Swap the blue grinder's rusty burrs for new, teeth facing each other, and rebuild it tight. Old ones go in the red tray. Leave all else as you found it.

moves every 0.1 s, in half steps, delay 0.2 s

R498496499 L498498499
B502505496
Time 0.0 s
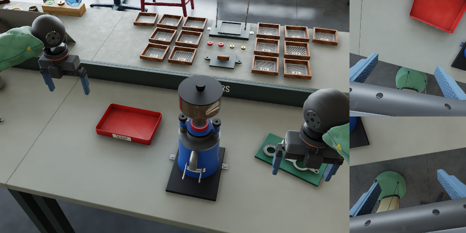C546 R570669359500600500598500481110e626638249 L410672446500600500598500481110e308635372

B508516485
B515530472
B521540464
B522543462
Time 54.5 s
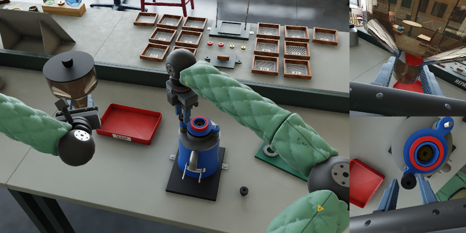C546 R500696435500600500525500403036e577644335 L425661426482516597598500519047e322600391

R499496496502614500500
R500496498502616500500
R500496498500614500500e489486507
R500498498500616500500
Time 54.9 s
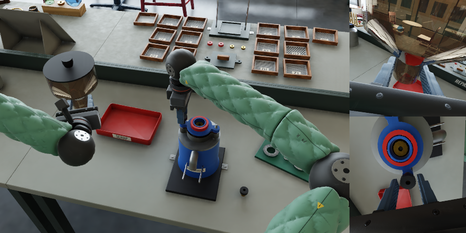C546 R500695435500600500446500416036e576640334 L425661426482516597598500519047e322600391

R500498498500616500500
R500496498500614500500e489484505
R500496498500616500500
R499496496500618500500
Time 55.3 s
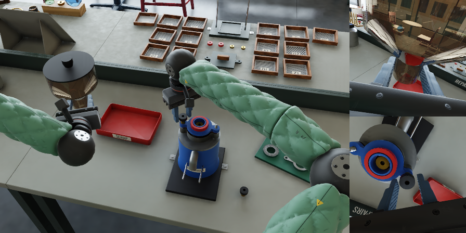C546 R500696435500600500402500482036e575635333 L425661426482516597598500519047e322600391

R499496496500618500500e487482505
R501498498500618500500
R500496498500616500500
R500496498500614500500e483478508
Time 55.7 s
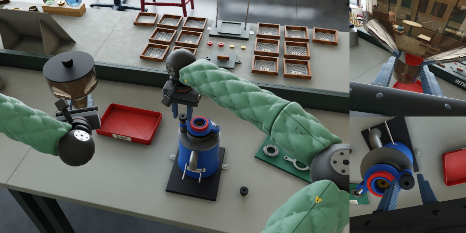C546 R500696435500600500415500552036e573629332 L425661426482516597598500519047e322601391

R500496498500618500500
R500496498500618498500
R499498496500616500500
R500496498500608500500e479476507
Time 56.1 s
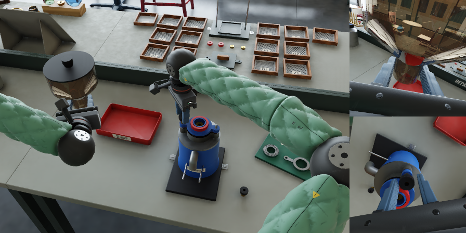C546 R500696435500600500480500598036e571623331 L425661426482516597598500519047e322600391

R501496498500572500500
R500496498
hold
R501498498500500500500
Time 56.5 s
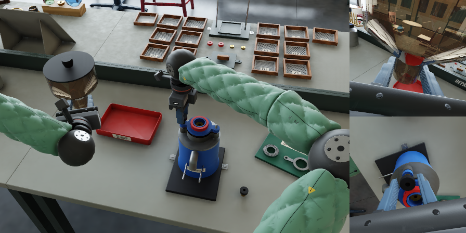C546 R500695435500600500541500591036e569619330 L425661426482516597598500519047e322601391

hold
R500496498500500500463
R500498498500494500500
R500498498500482500500
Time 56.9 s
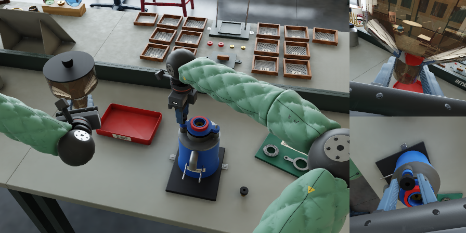C546 R500695435500600500541500591036e569619330 L425661426482516597598500519047e322601391

R500498498500446500500
R501496498500408500500
R502496500500386500500
R502496500500382500500e508538515
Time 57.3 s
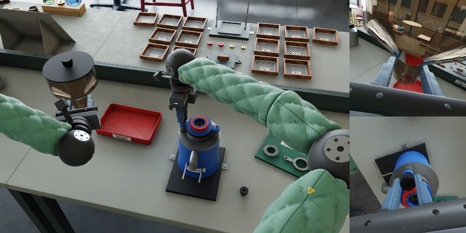C546 R500695435500600499517501598026e570622331 L424661425482516597598500519047e322601391

R500496500500382500500
R500496502500384500500
R500496502500382502500e505536513
R500496502500382502500
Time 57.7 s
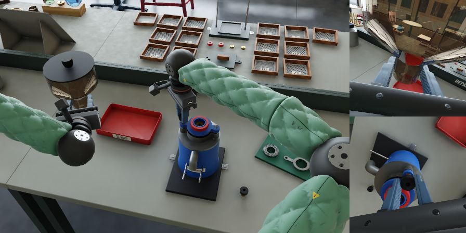C546 R500695435500600499440501580026e573629332 L425661425482516597598500519047e322600391

R500496502502382500500
R499496504502382501500
R499496504502382501500e501534514
R499496504502382501500
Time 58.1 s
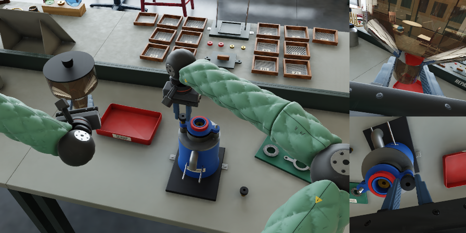C546 R500695434501600499401501510026e575634333 L425661425482516597598500519047e322601391

R497496503502382501500
R497496503502382501500e501530512
R495496503501380504500
R495496503501382504500
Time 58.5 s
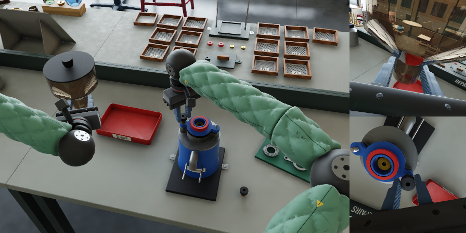C546 R500695434501600499425500434026e576639334 L425661426482516597598500519047e322601391

R494496501500382502500e499530513
R494496501500382502500
R494496501500380502500
R494496499500384502500e497528513
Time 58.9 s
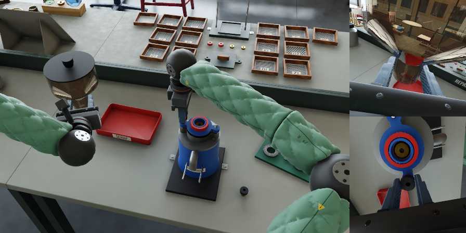C546 R501695435501600500509500400026e577643334 L425661426482516597598500519047e322601391

R494496499499382502500
R494496499499384502500
R493496497499382502500e495524514
R495496497500384500500
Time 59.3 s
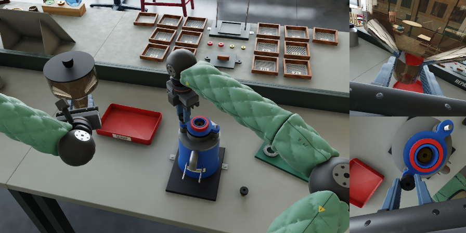C546 R500695435500600500579500439026e577647335 L425661426482516597598500519047e321601391

R495496497500380500500
R495496497500390500500
R497496497500428500500
Re492504510
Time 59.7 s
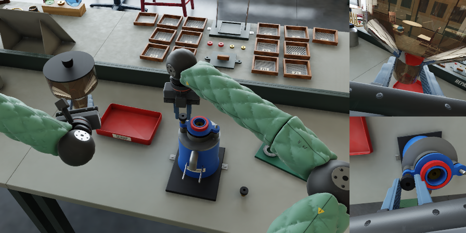C546 R500695435500600500599500514026e578651336 L425661426482516597598500519047e321600391

hold
hold
R497498497498504500510
R497498497500518500500
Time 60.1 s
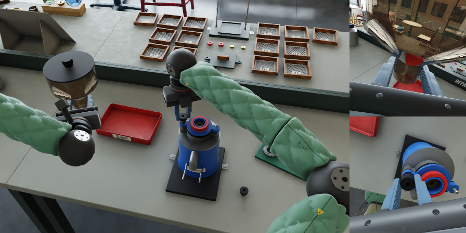C546 R500695435500600500596500527026e578650336 L425661426482516597598500519047e321600391

R497498497500554500500
R499496496500592502500
R500496498500612502500e493492506
R500496498500614500500
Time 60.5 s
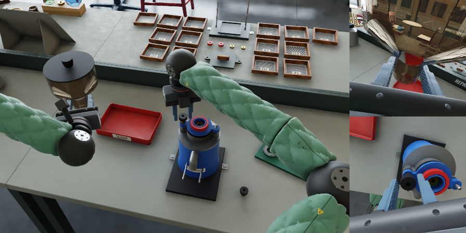C546 R500695435500600500600500491036e578650335 L425661425482516597598500519047e322600391

R500496498500618500500
R500496498500616500500e491490506
R500496498500618500500
R500496498500616500500
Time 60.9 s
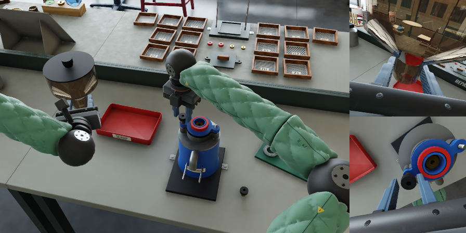C546 R500695435500600500562500421036e577646335 L425662426482516597598500519047e322601391

R500498498500614500500e491488506
R500498498500616500500
R500496498500618500500
R500498498502616500500e491484504
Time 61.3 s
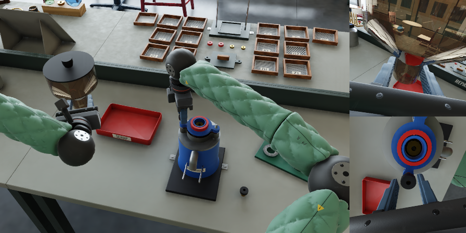C546 R500695435500600500494500400036e576642334 L425661426482516597598500519047e322600391

R500496498502616500500
R499494496500614500500
R499498496500614500500
R500496498500614500500e487482507
